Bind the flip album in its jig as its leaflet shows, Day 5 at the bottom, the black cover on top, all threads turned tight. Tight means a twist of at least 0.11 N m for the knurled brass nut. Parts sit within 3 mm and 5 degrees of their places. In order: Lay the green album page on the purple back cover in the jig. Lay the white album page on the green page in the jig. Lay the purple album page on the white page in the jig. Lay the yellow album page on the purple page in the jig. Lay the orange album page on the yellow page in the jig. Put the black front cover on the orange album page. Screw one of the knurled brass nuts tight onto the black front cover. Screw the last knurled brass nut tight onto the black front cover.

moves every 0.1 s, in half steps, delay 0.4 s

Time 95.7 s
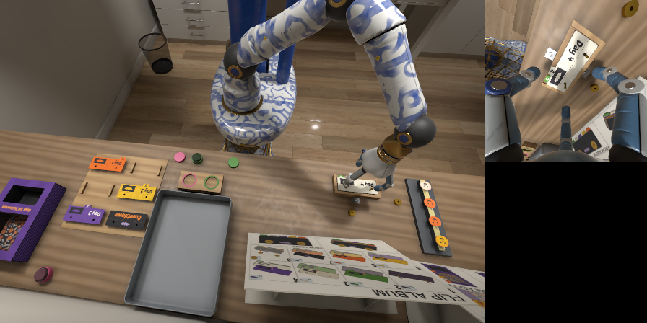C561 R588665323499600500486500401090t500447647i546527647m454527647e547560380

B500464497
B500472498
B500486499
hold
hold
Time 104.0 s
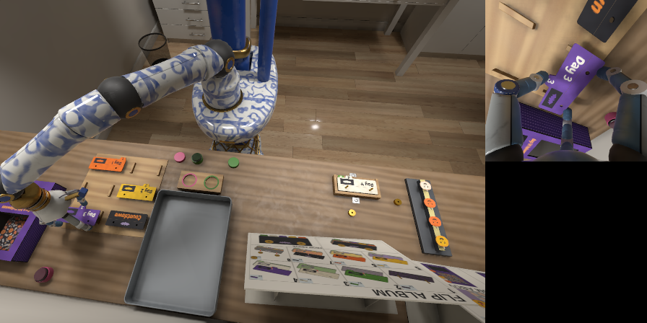C561 R362675294500600500488500401088t500461647i549532647m451532647e424596344

R537450504e541442492
R571452507
R604466509
R620486512
R630496513
R634498512
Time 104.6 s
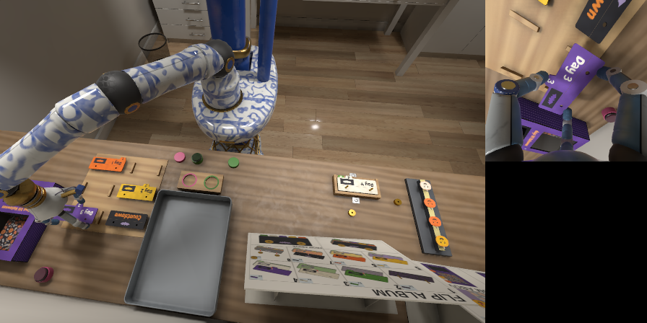C561 R364669295500600500488500401088t500461647i549532647m451532647e427590344

R634498514
R632500515e584448519
R632500513e581456522
R632500513e575460526
R632500513e570464531
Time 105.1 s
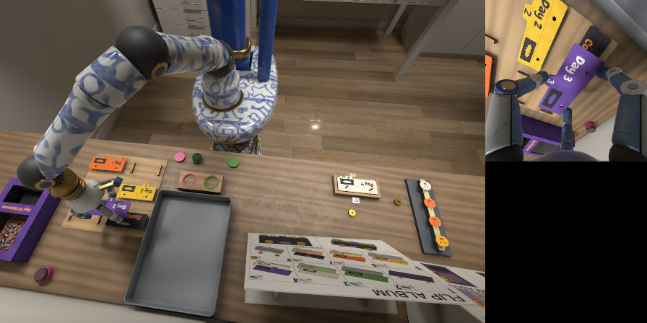C561 R395665298499600499488499401088t500461647i549532647m451532647e451566345

R632498513e568468531
R632498513
R630500513
R630500511
R630500513
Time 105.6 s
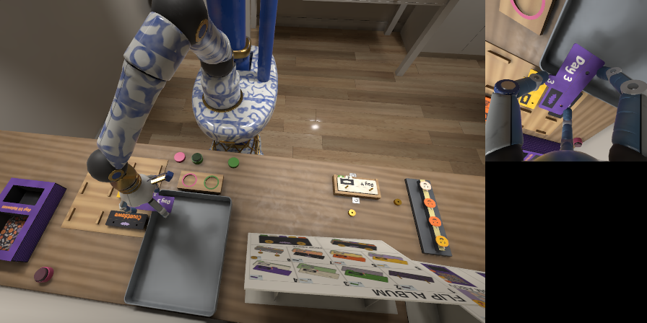C561 R432665303499600500488500401088t500461647i549532647m451532647e475552354

R630500513
R630498513
R630498511
R630500513e555500528
R630500513
